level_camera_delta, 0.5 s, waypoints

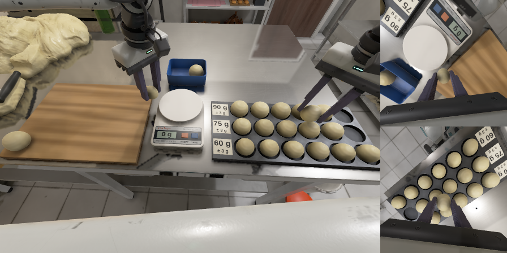R 344 338 277, -1 100 0, -67 -1 75, 45. L -123 344 365, -8 99 7, -66 0 -76, 39. Base. Head -4 56. Camera 419, 0 83 56, 100 0 0

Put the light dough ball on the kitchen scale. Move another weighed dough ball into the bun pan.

R617502479500500499498 L584505483500500500498 E500500
